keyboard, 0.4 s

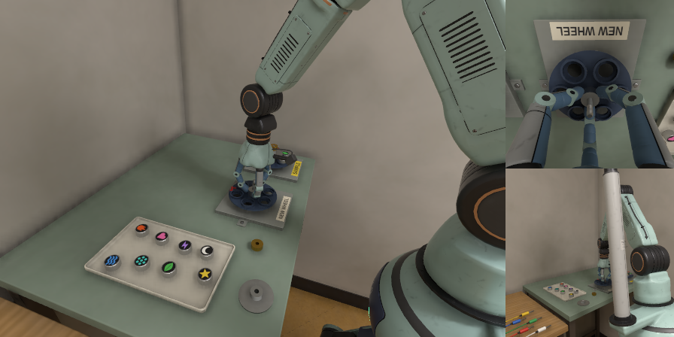R 31 405 569, 0 100 0, -74 0 -67, 22, tips 0 -18 146, 17 9 146, -17 10 146. Base. Camera 456, 4 51 86, 100 -7 0

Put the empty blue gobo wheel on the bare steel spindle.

> r19 z13 thumb 0 -12 2 index 11 6 2 middle -11 6 2
